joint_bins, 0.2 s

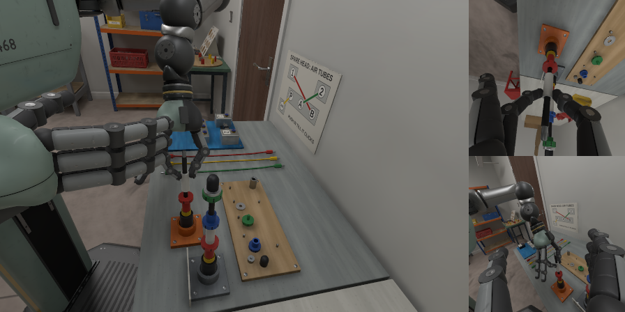R joints -17 40 40 138 -67 36 158, 369 -190 373, 30 95 -7, 94 -30 -12, 126, tips 0 -75 145, 23 74 147, 0 74 147, -23 74 147. L joints 97 25 -100 126 -57 -13 35, 417 -52 197, 17 -42 -89, 89 45 -5, 11, tips 0 16 145, 23 -88 141, 0 -12 146, -23 -88 141. Torso joints 775. Base. Camera 531 -424 503, -3 83 -56, 99 9 9

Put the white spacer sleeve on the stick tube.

130 129 129 129 128 129 131 255 128 128 128 128 128 128 128 128 128 128 128 128 126 127 124 126 132 125 125 0 128 128 128 128 128 128 128 128 128 128 128 128 125 128 128 128
